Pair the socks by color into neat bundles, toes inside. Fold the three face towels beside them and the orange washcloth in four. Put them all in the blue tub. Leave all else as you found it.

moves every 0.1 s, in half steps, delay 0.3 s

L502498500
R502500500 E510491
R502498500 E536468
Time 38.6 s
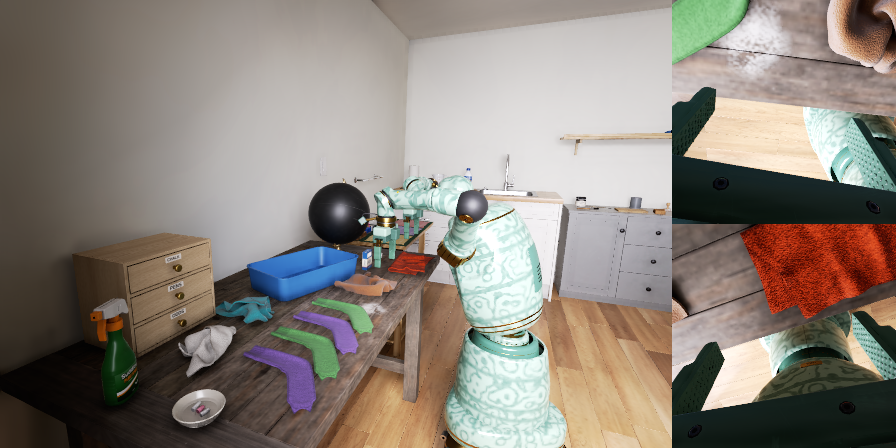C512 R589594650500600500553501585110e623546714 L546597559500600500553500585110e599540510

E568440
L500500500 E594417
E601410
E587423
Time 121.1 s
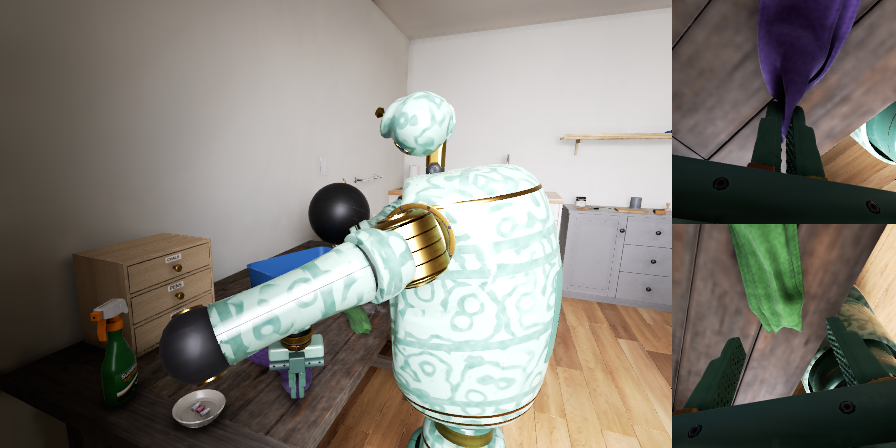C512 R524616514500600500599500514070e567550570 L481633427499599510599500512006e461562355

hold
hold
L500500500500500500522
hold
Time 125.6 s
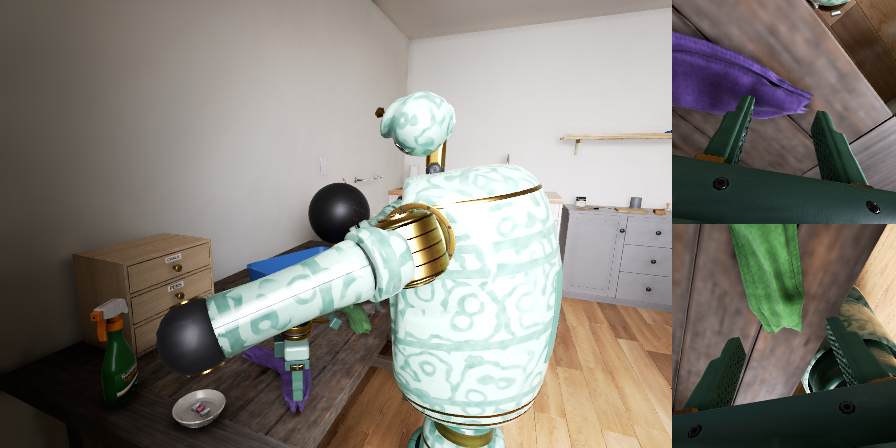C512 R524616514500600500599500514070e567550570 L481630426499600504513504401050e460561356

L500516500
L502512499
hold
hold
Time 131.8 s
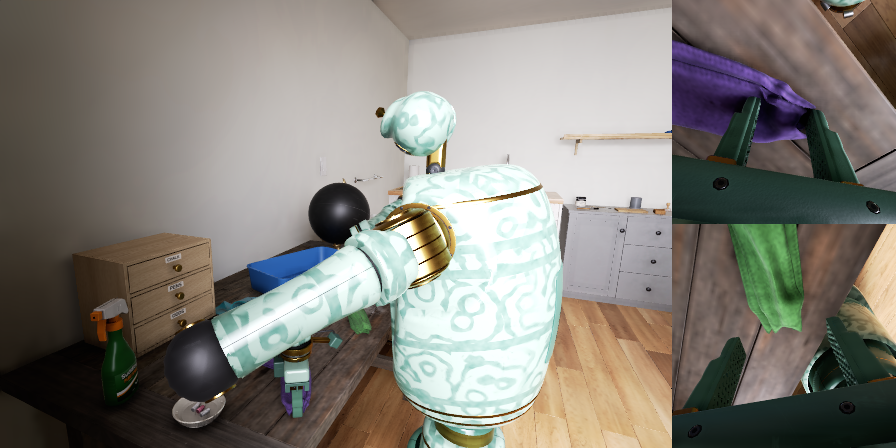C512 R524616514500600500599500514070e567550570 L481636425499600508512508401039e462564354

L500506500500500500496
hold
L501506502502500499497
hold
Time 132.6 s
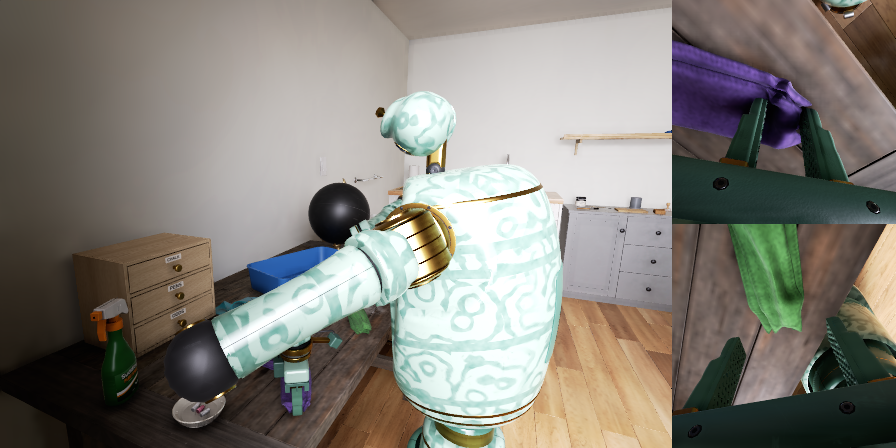C512 R524616514500600500599500514070e567550570 L481636425499600509512509401030e462564354

L500506500500500500497
hold
hold
hold
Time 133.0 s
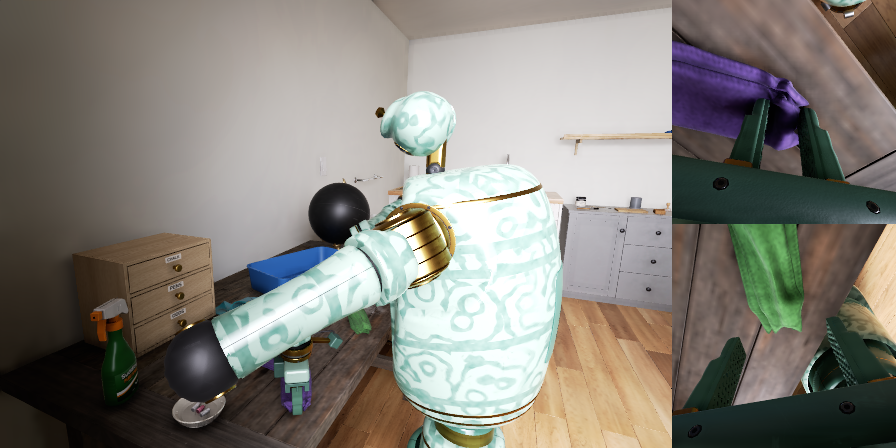C512 R524616514500600500599500514070e567550570 L481636425499600508512509401024e462564354

L502504499500500500496
hold
L502504499500500500497
hold
hold
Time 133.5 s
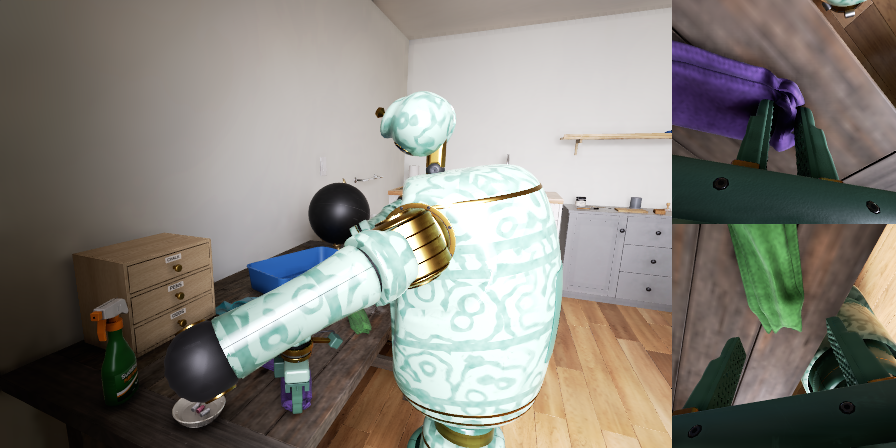C512 R524616514500600500599500514070e567550570 L481636425499600509512509401020e462564354

L501504497499500498500
L501504497499500498496
hold
L501506497500500500497
hold
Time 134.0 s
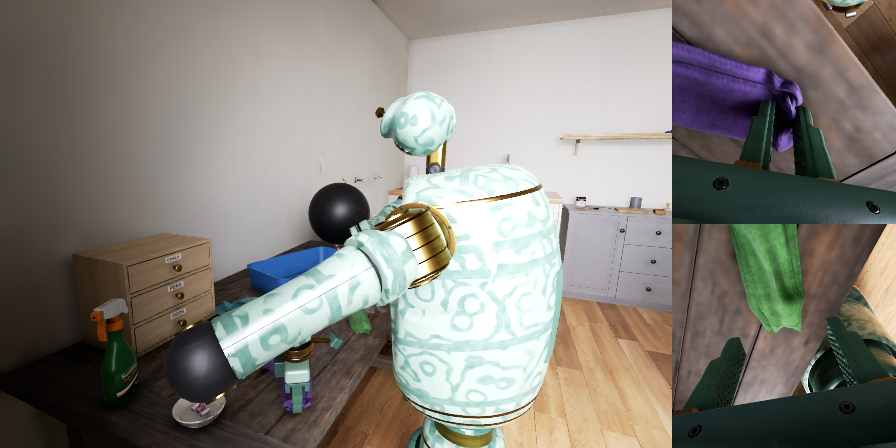C512 R524616514500600500599500514070e567550570 L481636425499600509512509401014e462564353

L501504497497500499497
hold
L501506497499500498497
hold
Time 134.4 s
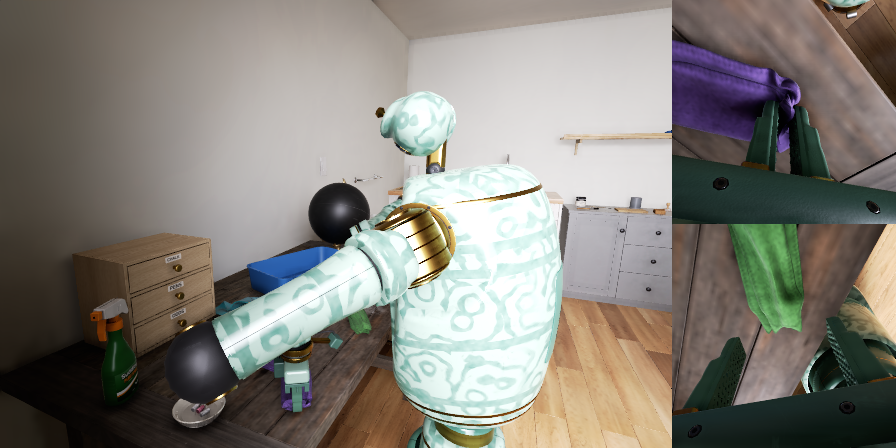C512 R524616514500600500599500514070e567550570 L481636425499600510512510401008e462564353

hold
hold
hold
hold
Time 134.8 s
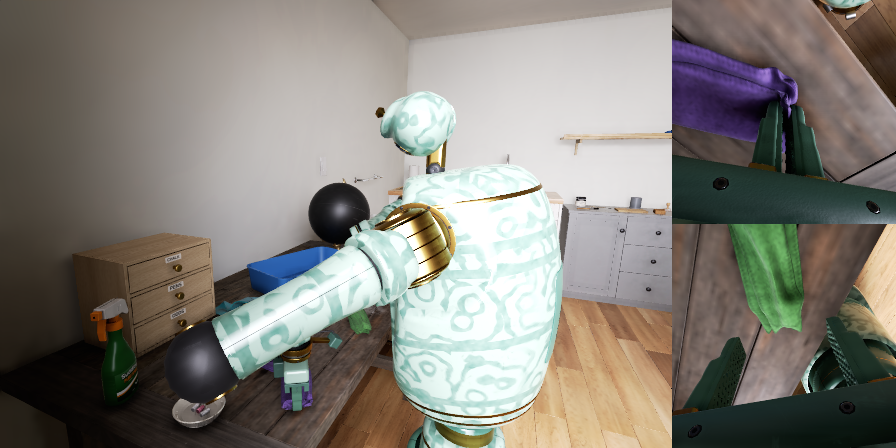C512 R524616514500600500599500514070e567550570 L481636425499600510512510401005e462564353

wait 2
L500492500488500499500
L501480502479500499500
L501474506475500499500
L500472509474500497500
L500474513473500495500
L499476516471500496500
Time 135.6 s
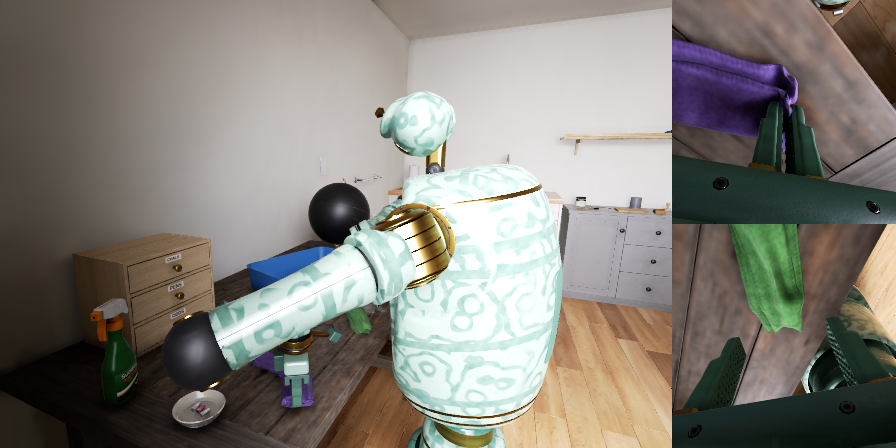C512 R524616514500600500599500514070e567550570 L481633426500600498512498401005e458562361

L500478518470500497500
L500482520470500497500
L500488522469500495500
L499494525467500496500
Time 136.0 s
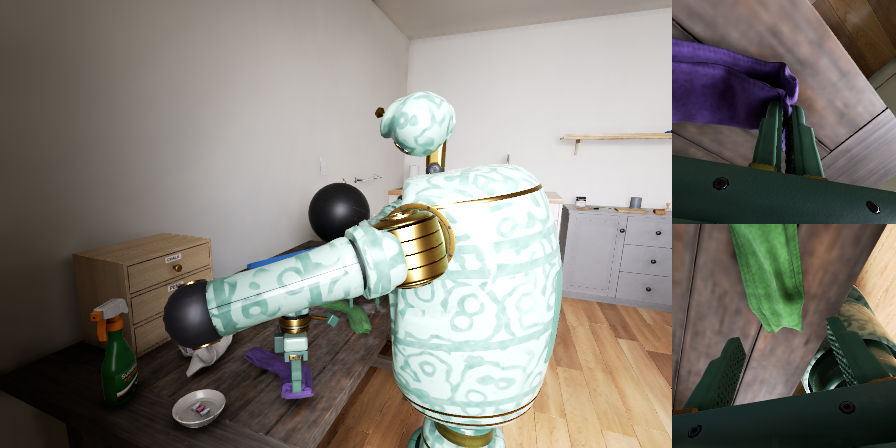C512 R524616514500600500599500514070e567550570 L480628429503597477512477403005e453556377

L499496525468502498500
L498496528470502497500
L498500528471500496500
L499506527476500496500
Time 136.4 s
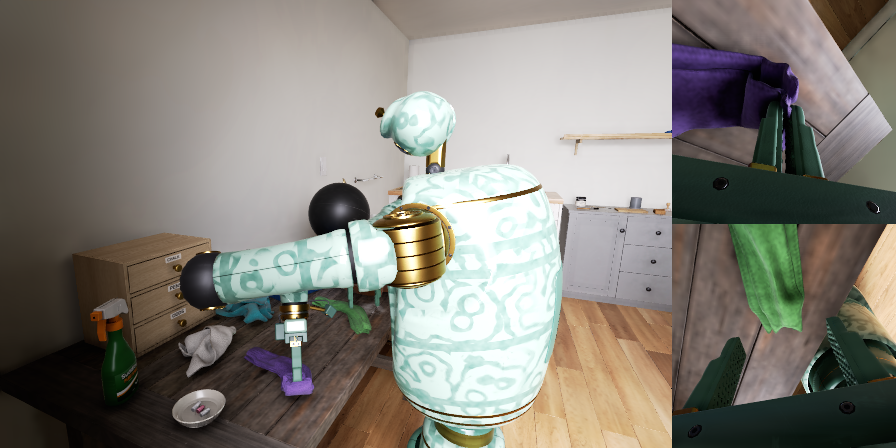C512 R524616514500600500599500514070e567550570 L480626435506589454511454412005e452552397

L500510524479500497500
L500514522479500499500
L498516519484500499500
L499514516491502500500
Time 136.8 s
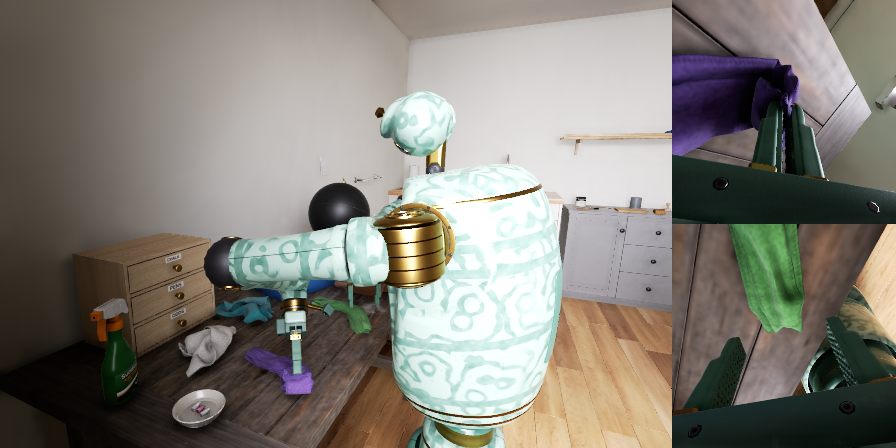C512 R524616514500600500599500514070e567550570 L479627441508578438509437423005e457551413

L500514513494500501500
L500512509496500500500
L500508504497500499500
L501502502
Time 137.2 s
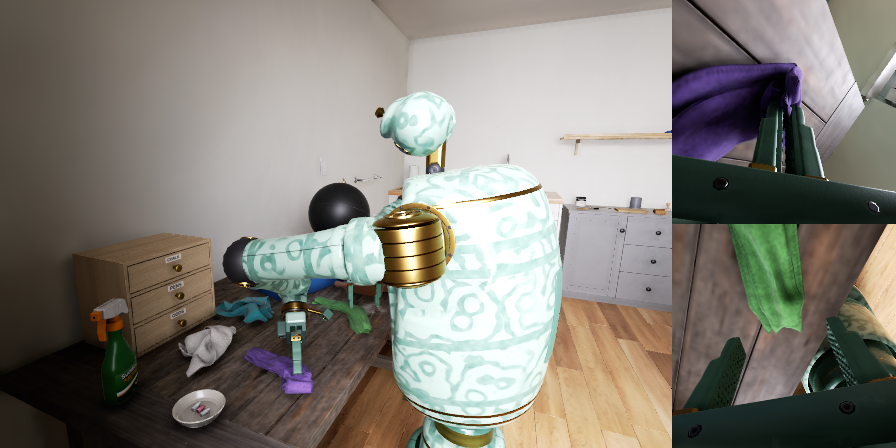C512 R524616514500600500599500514070e567550570 L479630445508572431509430429005e461554422

hold
hold
hold
hold
hold
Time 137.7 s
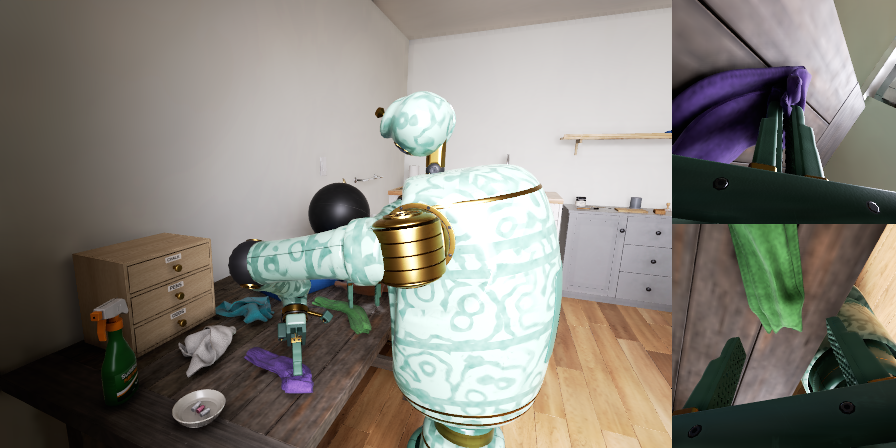C512 R524616514500600500599500514070e567550570 L479631445509571430509430430005e462555423

hold
L499502507
L499504516
L499504516
L499502512500500500510
L501500506500500500504
L501498502500500500507
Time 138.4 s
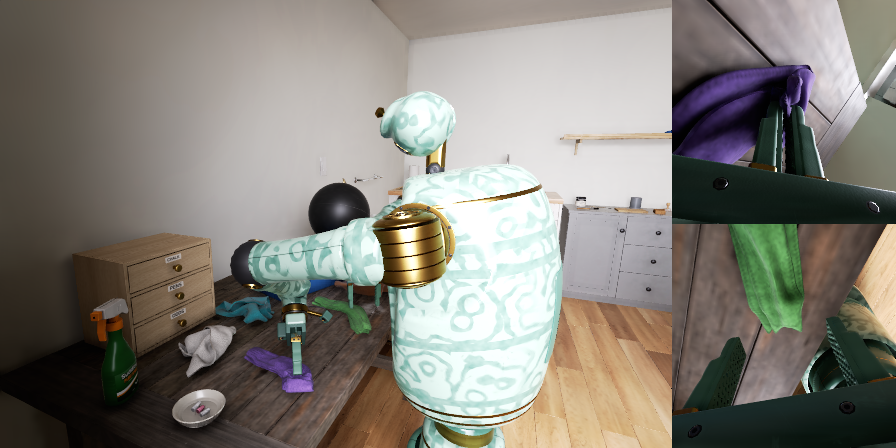C512 R524616514500600500599500514070e567550570 L478632448509571430509429430005e464556425

hold
L500496500500500500507
L500494500
hold
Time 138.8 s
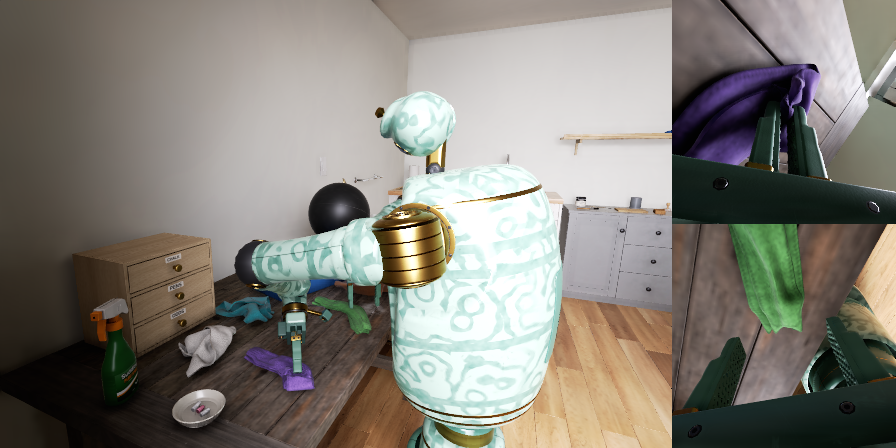C512 R524616514500600500599500514070e567550570 L478632449509571430509429430015e464556426

hold
L502498499
hold
hold
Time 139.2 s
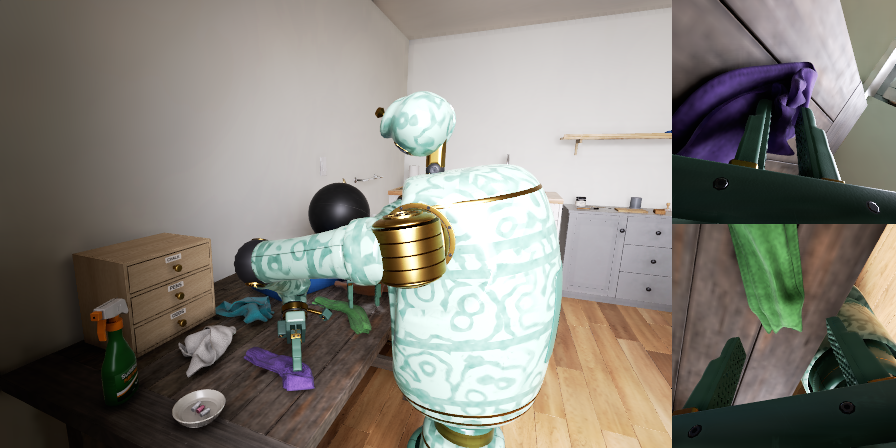C512 R524616514500600500599500514070e567550570 L478631449509571430508429430022e464556426

L500494518
L497490537
L497486539
L494486534501500502505
L491484527510494506500
L489480523519490511505
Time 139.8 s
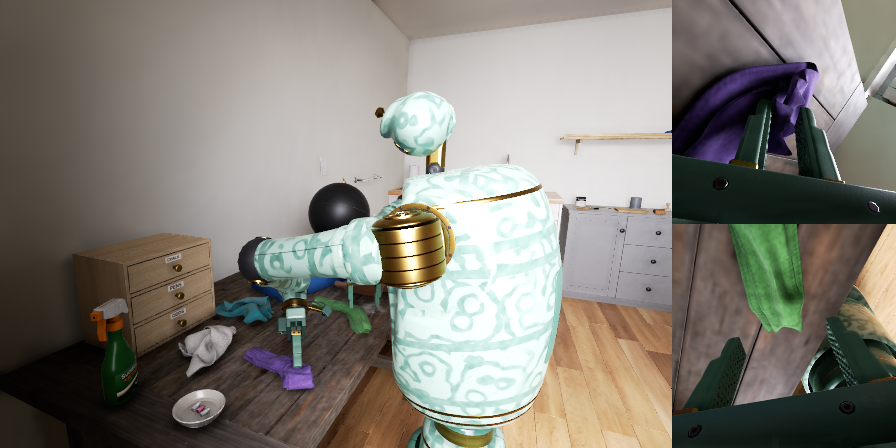C512 R524616514500600500599500514070e567550570 L478629454509571430509429430022e467555431

L488476521521486512500
L488474521521486512505
L487476519521486512500
L484478518521484512504
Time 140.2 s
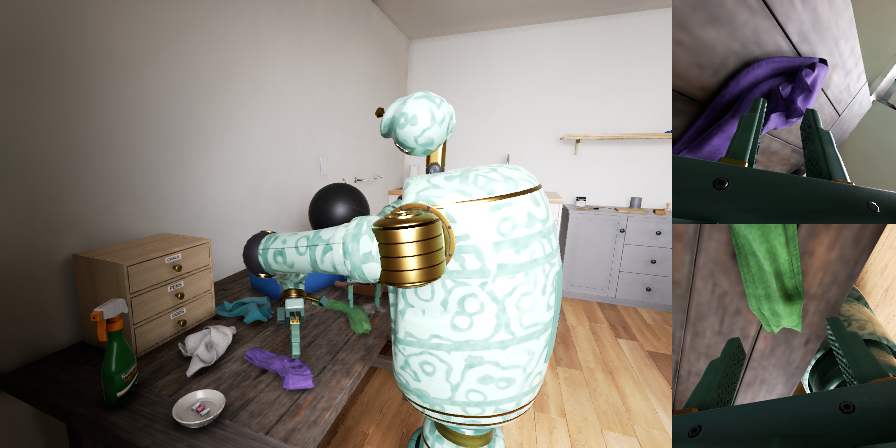C512 R524616514500600500599500514070e567550570 L476626460508577437516436425031e465551430

L484482517521484512500
L484486517521486512500
L485492514519482511500
L484498512515478508503
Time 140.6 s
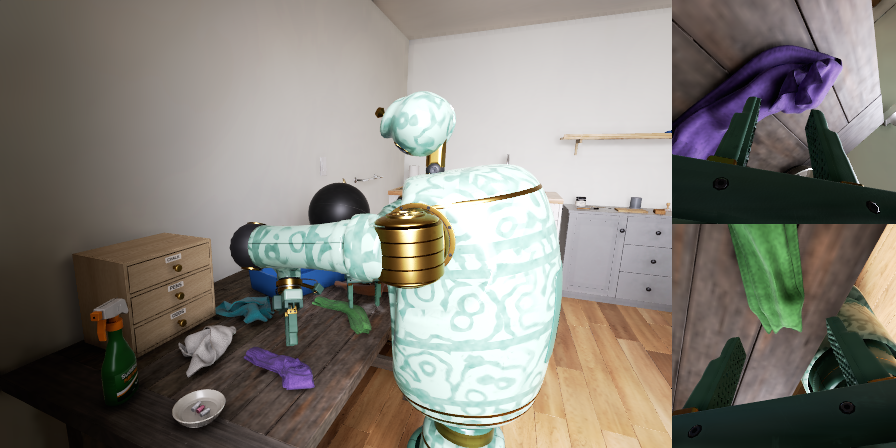C512 R524616514500600500599500514070e567550570 L472621464507587451531451418040e461546424

L484500512514476507500
L484500512516476506500
L481498511516474506500
L481498511514474507503
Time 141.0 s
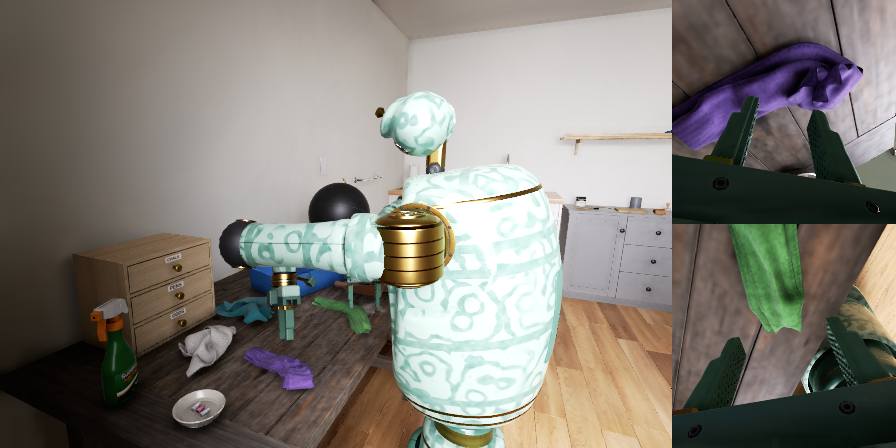C512 R524616514500600500599500514070e567550570 L469620468506593464546465418043e458545419

L480500509515476508500
L479500508515476508500
L479498508514476507500
L477498507516476506503
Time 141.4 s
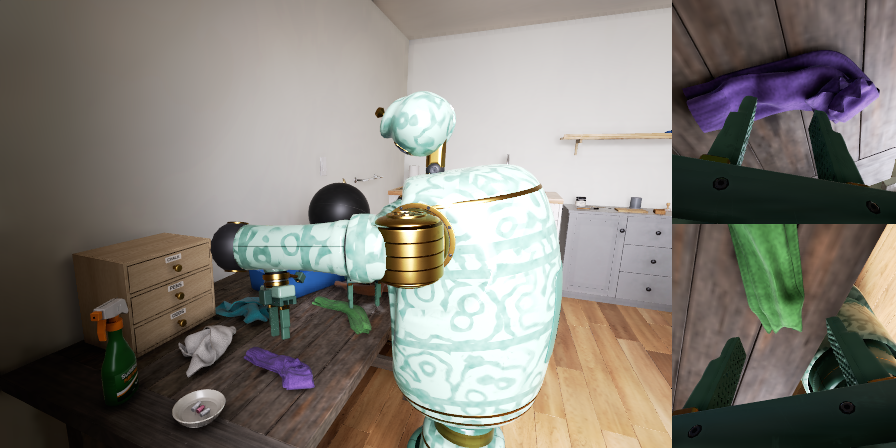C512 R524616514500600500599500514070e567550570 L465620470507597476562477425046e456545414

L477500507517476508500
L478500504515476508500
L477498502514476507500
L477498502514476507500
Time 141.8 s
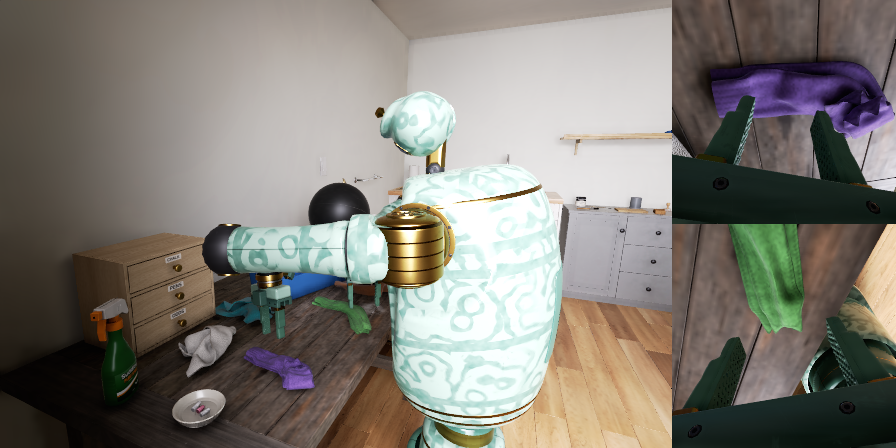C512 R524616514500600500599500514070e567550570 L459620472505599489576489436049e454545408

L485498501
L496498500503496501500
hold
hold
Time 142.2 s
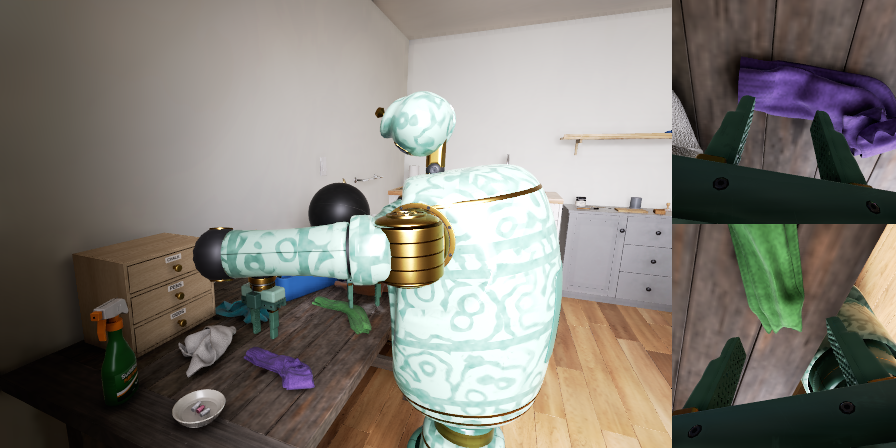C512 R524616514500600500599500514070e567550570 L454620473500600500586500449049e453545404

L486522504499502498496
L473544508497502495500
L471548509497502493496
L476542509497504493500
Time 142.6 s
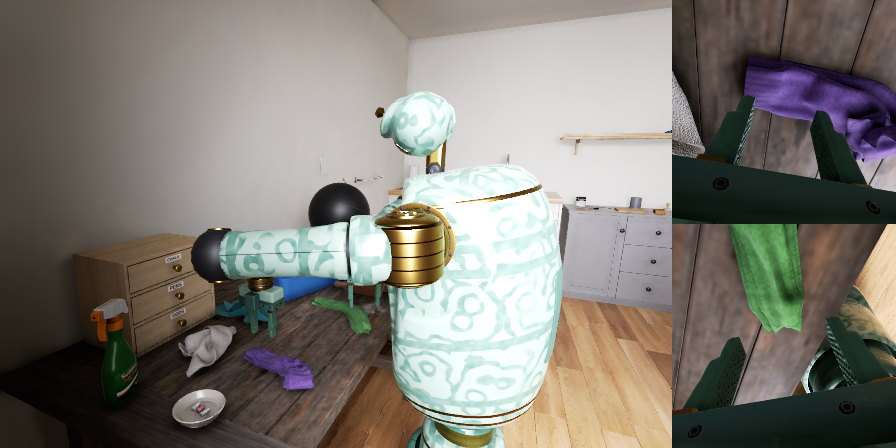C512 R524616514500600500599500514070e567549570 L454620473500600500586500450049e453547404

L483536506497504495495
L490530502496502495500
L496524502
L500522500
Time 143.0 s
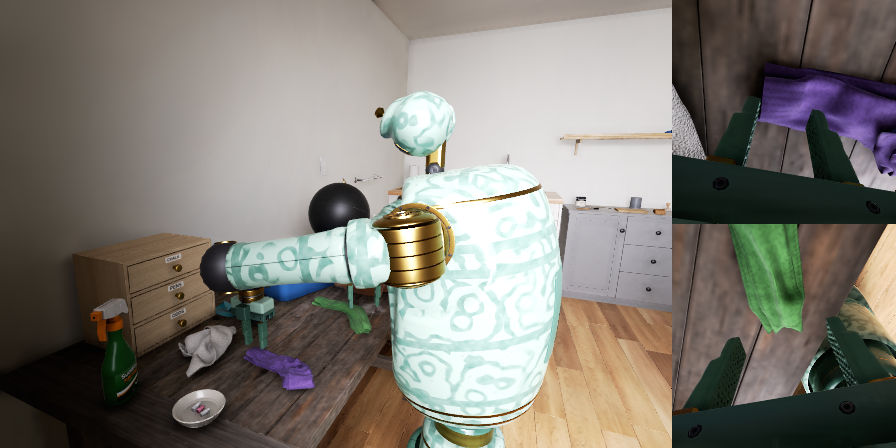C512 R524616514500600500599500514070e567550570 L448630475506600497585493448036e456554409

L500518500
L500514500
hold
hold
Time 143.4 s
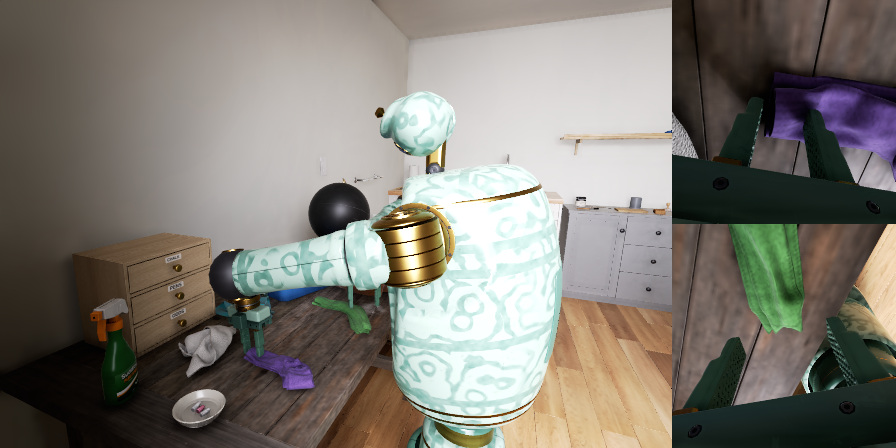C512 R524616514500600500599500514070e567550570 L447636475507600495585491448036e457557411

hold
hold
L502506499502502499495
hold
hold
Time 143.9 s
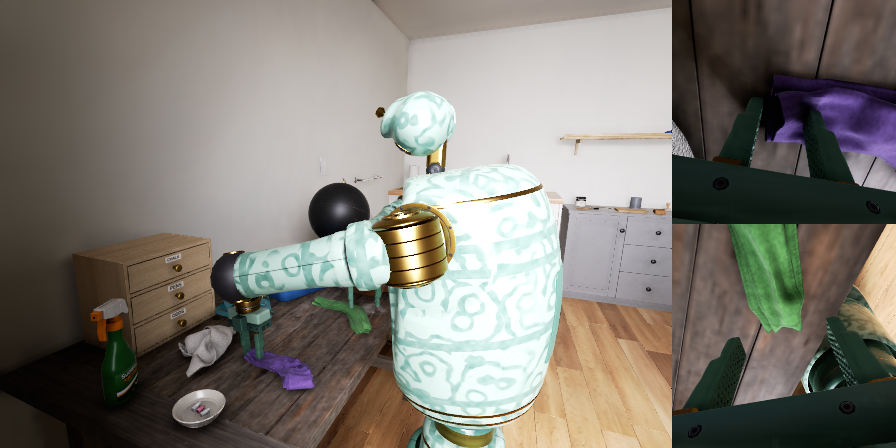C512 R524616514500600500599500514070e567550570 L447636475507600495585492448036e457558411

hold
L500506500499500498495
hold
L500506500500500500496
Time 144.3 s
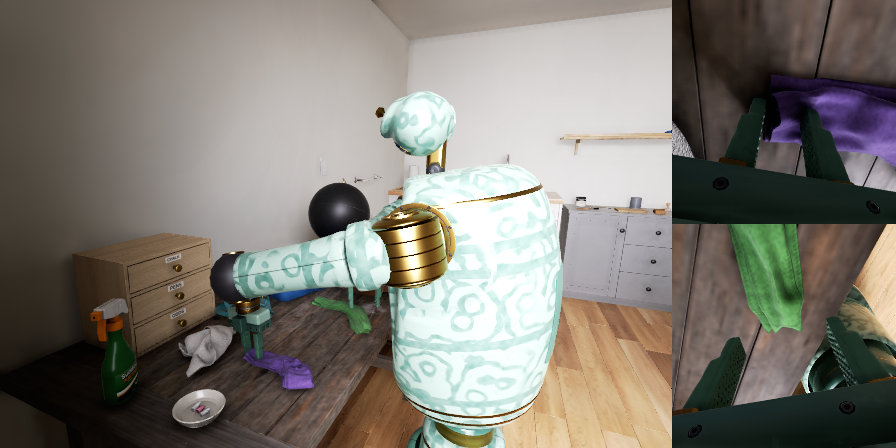C512 R524616514500600500599500514070e567550570 L447636475507600496584492447031e457558411

hold
L502506499501500502497
hold
L500506500500500500496
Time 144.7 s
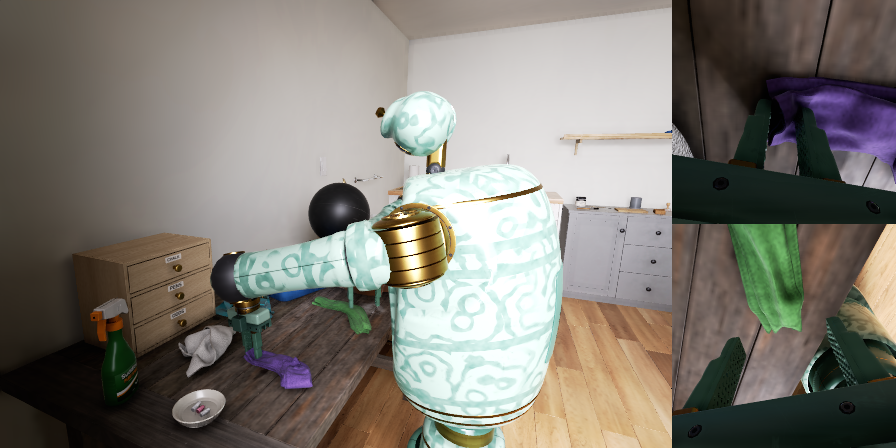C512 R524616514500600500599500514070e567550570 L447636475508600495584491447023e458558411

hold
L500506500500500500497
hold
L499506498501498502496
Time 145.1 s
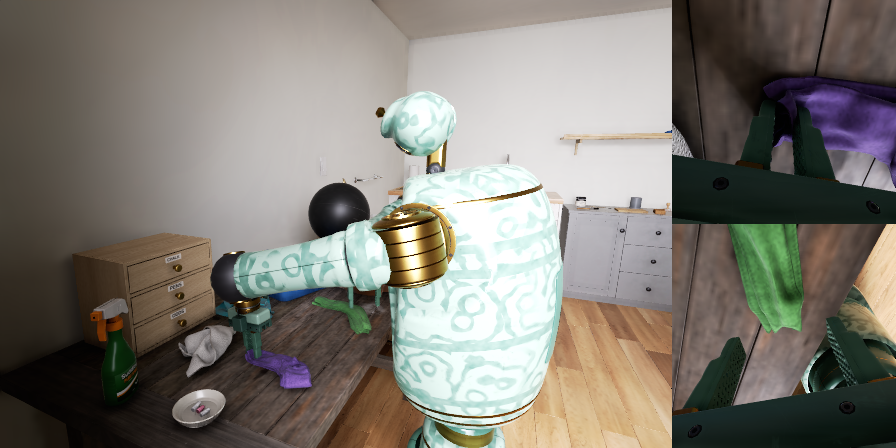C512 R524616514500600500599500514070e567550570 L447636475508600495584491447016e458558411

hold
L499506498500500500497
hold
L500508500501500502497
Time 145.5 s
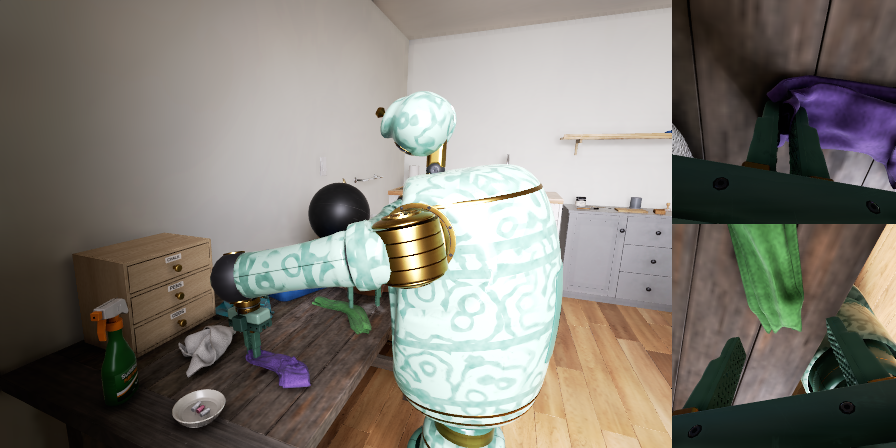C512 R524616514500600500599500514070e567550570 L447636475508600496585491447011e457558411

hold
hold
hold
hold
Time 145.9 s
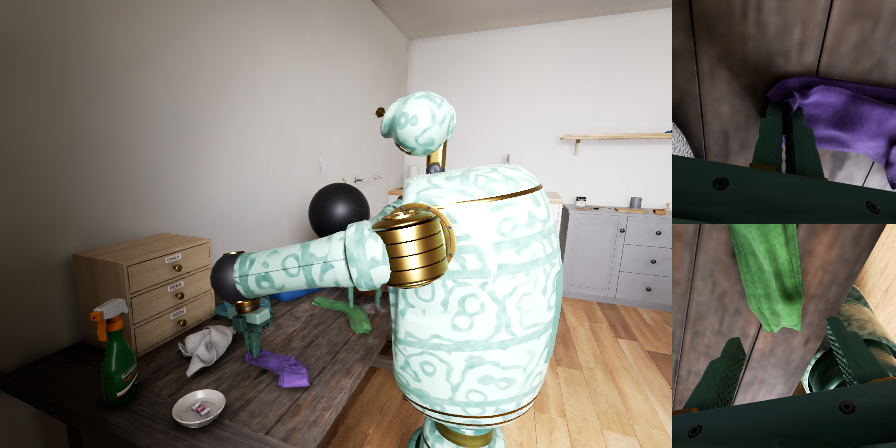C512 R524616514500600500599500514070e567550570 L447636475507600496584491447005e457558411

L501506497500500500505
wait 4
L505484496504502509500
L510462493510504517500
L513454490511504519500
L515454489511504519500
L517460490512508516500
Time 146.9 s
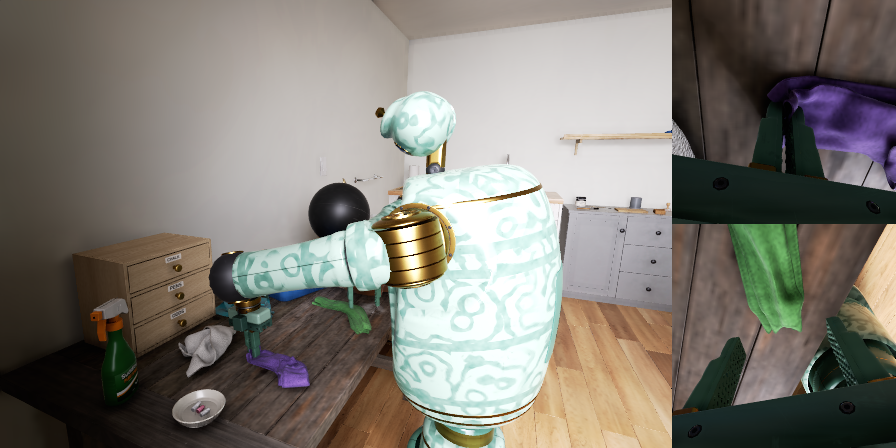C512 R524616514500600500599500514070e567550570 L447634475503600498584497446005e455555407

L518464487511512515500
L521468483511512515500
L523472483512512516500
L523476483512512516500
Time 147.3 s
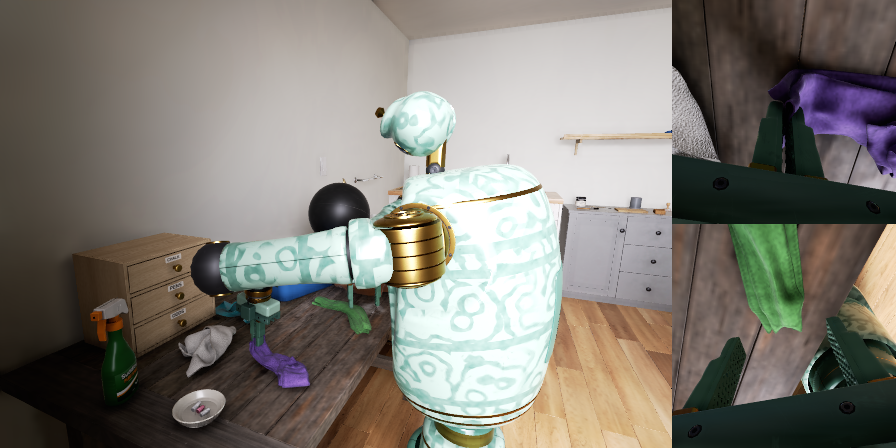C512 R524616514500600500599500514070e567550570 L451624472490599508581513442005e452549398

L523482483511512515500
L523490483513514514500
L524494480515516513500
L525494477515518513500
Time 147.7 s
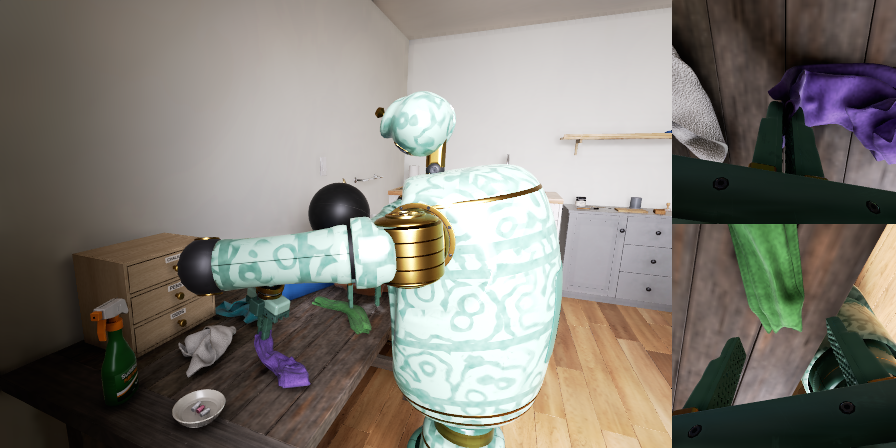C512 R524616514500600500599500514070e567550570 L456619469479596518572528437005e451547391

L525494477512518512500
L526496476512518512500
L525498473515518513500
L523504469517520512500
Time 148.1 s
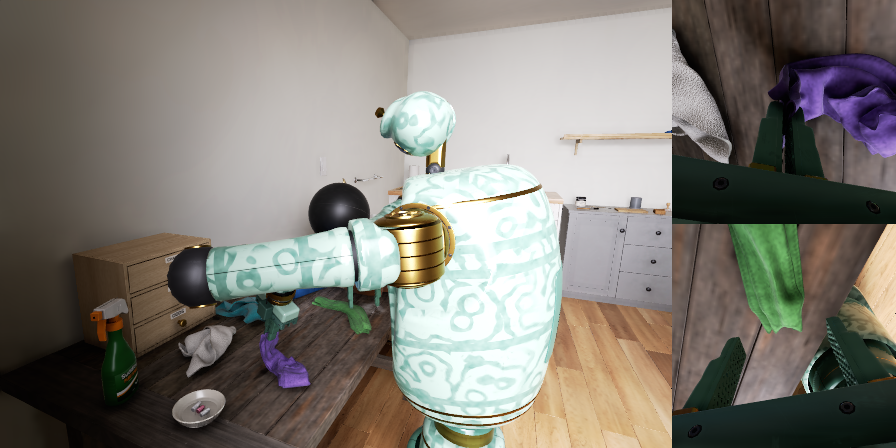C512 R524616514500600500599500514070e567550570 L461617464473591531561541432005e451549381

L524514466519520513500
L524522466519520513500
L523526465519518513500
L520526468518516509500
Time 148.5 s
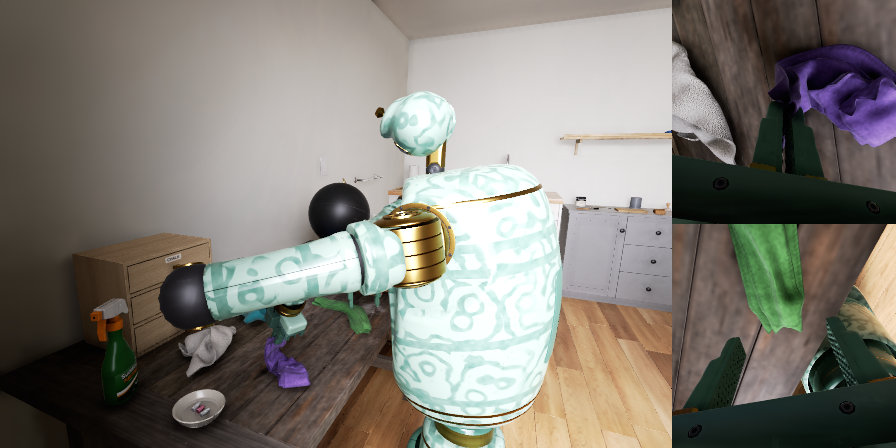C512 R524616514500600500599500514070e567550570 L466617458471584545546554430005e454554368

L518526472514512507500
L512526474512510506500
L512524479509508505500
L507516488505504502500
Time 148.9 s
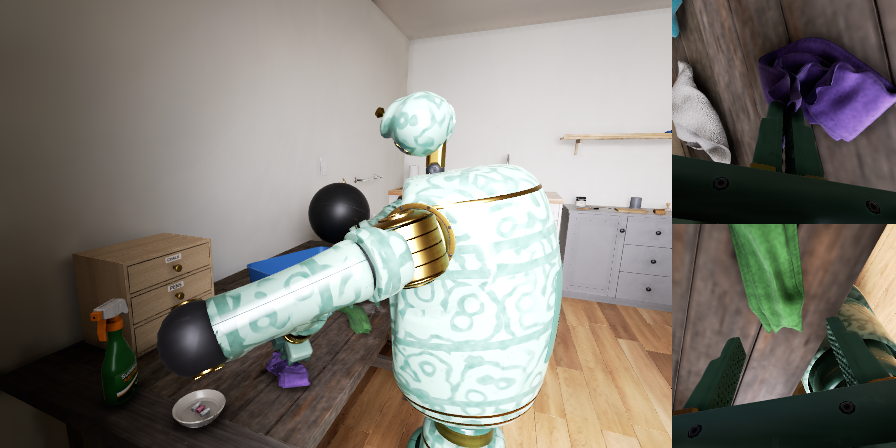C512 R524616514500600500599500514070e567550570 L471623451472575560533566432005e460561354

L502506495
hold
hold
L509504496501498502500
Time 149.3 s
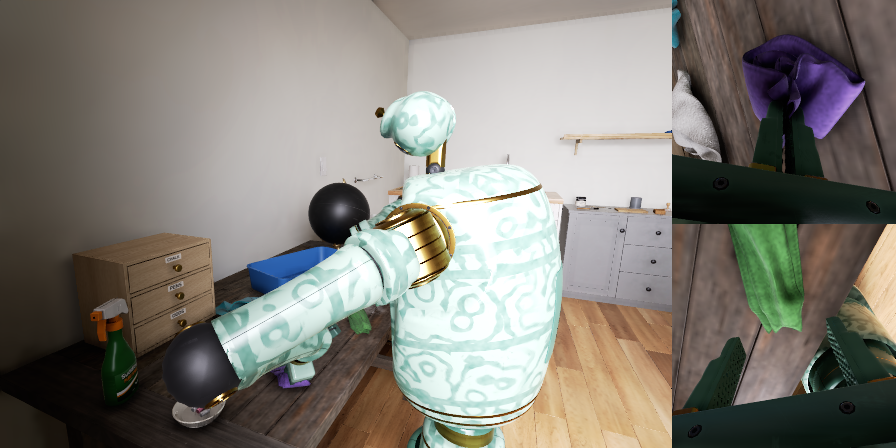C512 R524616514500600500599500514070e567550570 L473628447473571565528570435005e464563349

L519508493
L523508492500496500500
L518506491500494500500
L513504494
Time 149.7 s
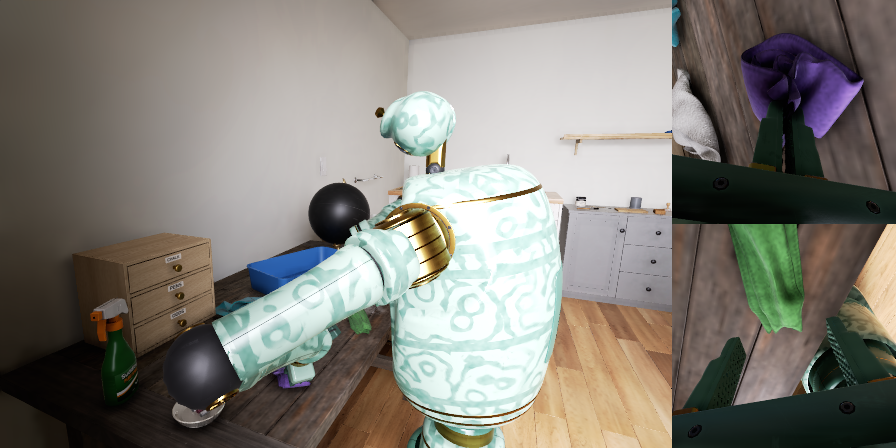C512 R524616514500600500599500514070e567550570 L475628447472571565528571435005e465564349

L509504496500496500510
L505502497500496500504
hold
L500498500500500500505
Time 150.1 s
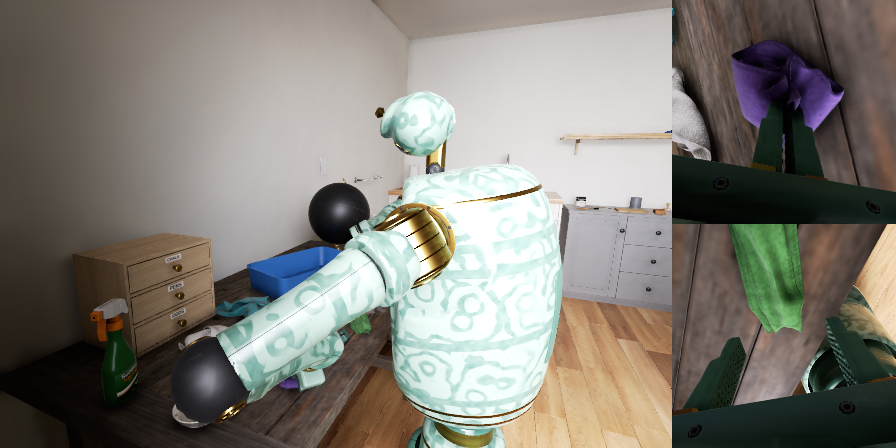C512 R524616514500600500599500514070e567550570 L478630445470571564530571436005e466567349

L500496500500500500512
L500496500e495492503
L500494500
hold
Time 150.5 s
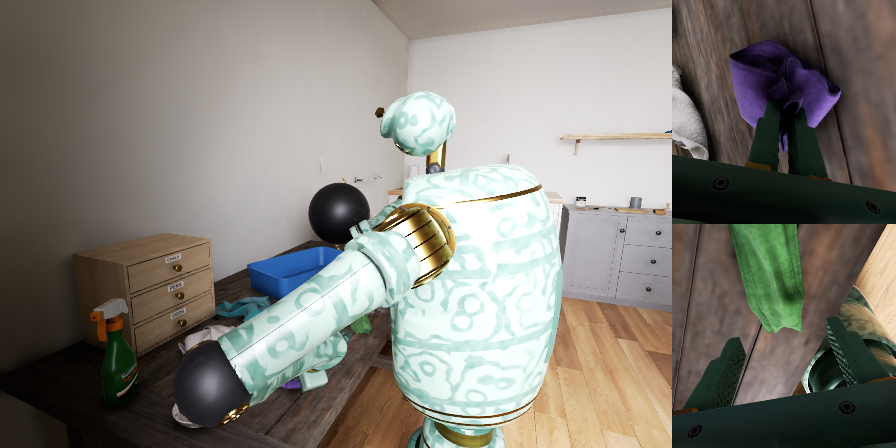C512 R524616514500600500599500514070e567550570 L478630445469571564531571436020e466568349

hold
hold
L507500486491502495500
L514500473480502490500
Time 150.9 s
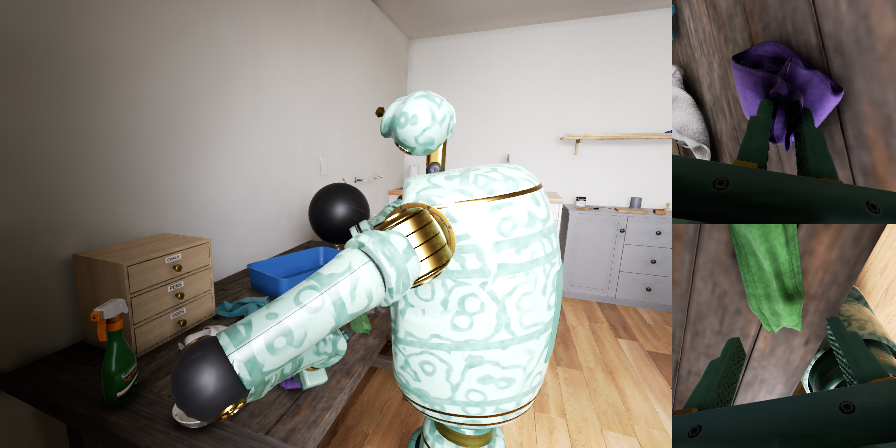C512 R524616514500600500599500514070e567549570 L478629445469571564531571436020e465567349

L515498471477500489500
L514496473477500489500
L512496479474500488500
L508494485474500488507
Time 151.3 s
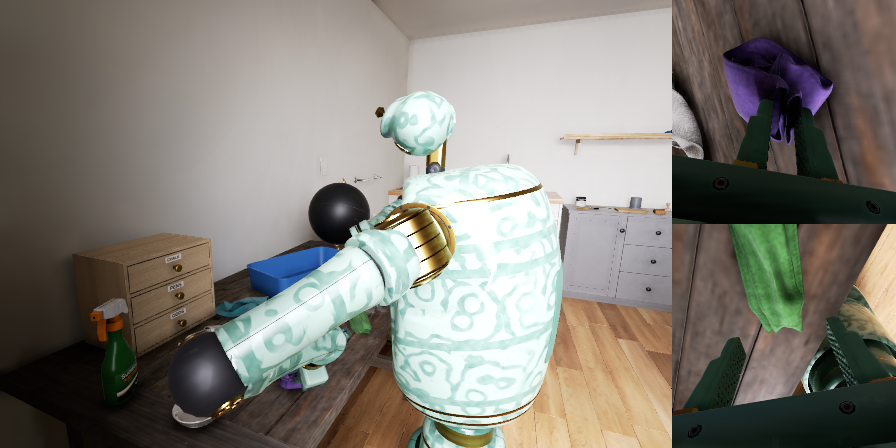C512 R524616514500600500599500514070e567549570 L480629442473578557534563430020e464563349

L505490491477490484500
L503488496478480482506
L500484500478476482500
L501480502478476482506
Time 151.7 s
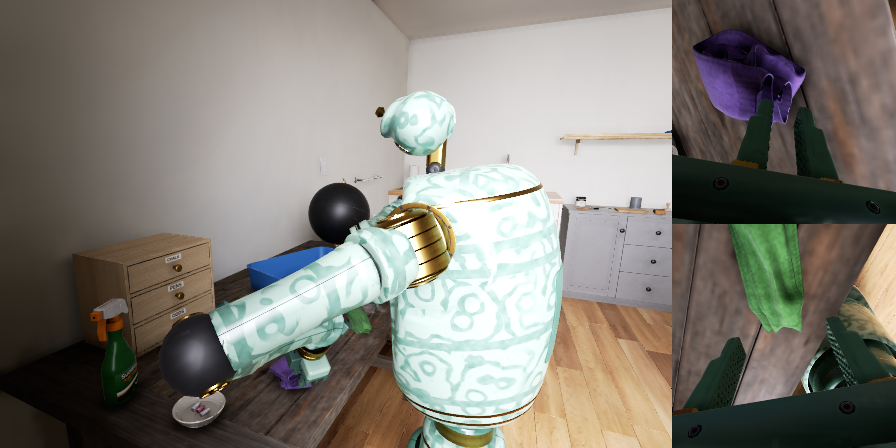C512 R524616514500600500599500514070e567549570 L482628437480588542540547421027e460559354

L499476503478476482500
L499476503478476482506
L500478504479476483500
L501480506481476483506
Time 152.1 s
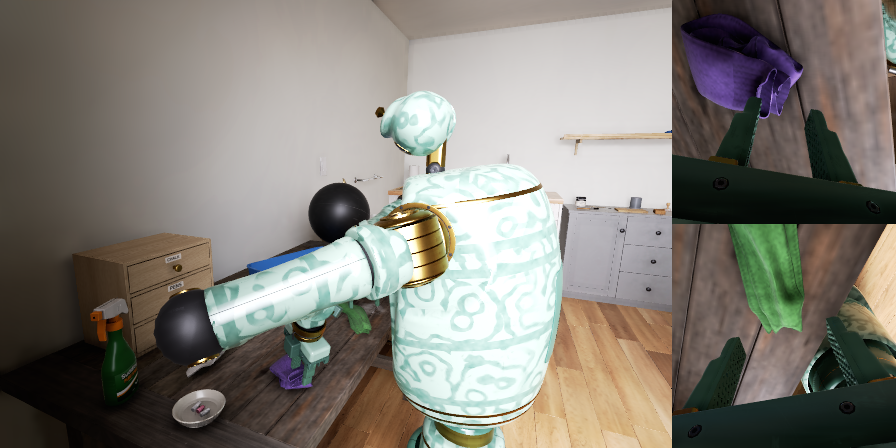C512 R524616514500600500599500514070e567549570 L482624437487596524559527424039e455554364

L497484508488472488500
L495486509495466494505
L495486509498462496500
L495486509498462496506
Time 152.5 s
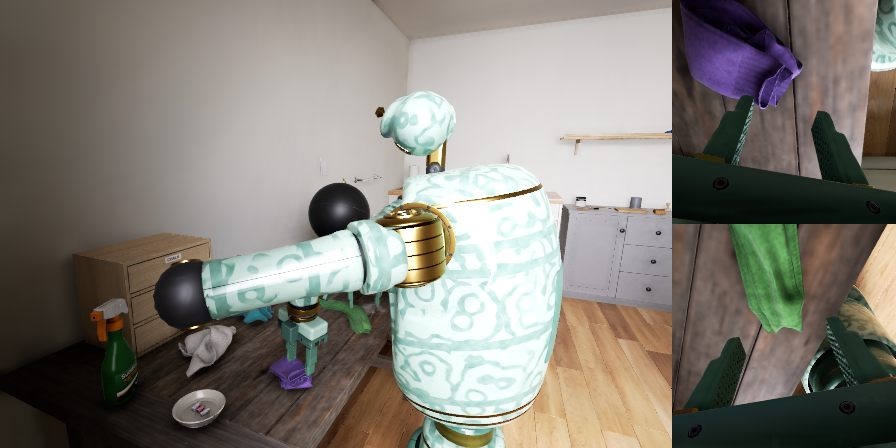C512 R524616514500600500599500514070e567549570 L482619439496600509575509434051e452547372

L495488509498464496500
L494488512497464499506
L494490512497464499500
L494490512498464496505
